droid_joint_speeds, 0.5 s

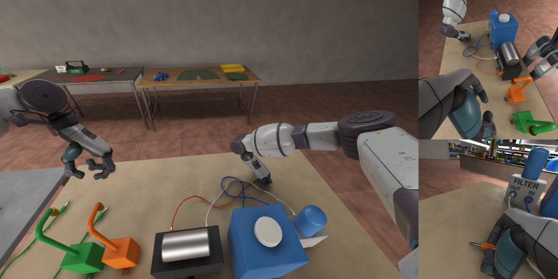R joints 89 38 -117 84 87 -98 -141, 585 -363 838, 12 -37 -92, -95 -30 -1, 3, tips 25 40 132, 27 72 135, 9 54 92. L joints 113 71 -106 115 115 -84 -29, 448 337 1144, -40 32 -86, -14 90 41, 10, tips 24 -37 133, 26 -80 135, 9 -54 93. Torso joints 559. Base. Camera 125 -9 1548, 75 -9 -65, -11 -99 0

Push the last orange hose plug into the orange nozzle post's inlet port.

[0.03, 0.01, 0.03, 0.01, 0.03, -0.05, 0.02, 1.00, 0.000, 0.001, 0.002, 0.000, 0.000, 0.003, 0.000, -0.001, -0.009, 0.00, 0.00, 0.00, 0.00, 0.00, 0.00, 0.00, 0.92, 0.000, 0.000, 0.000, 0.000, 0.000, 0.000, 0.000, 0.000, 0.000, 0.000, 0.000, 0.000, 0.000]
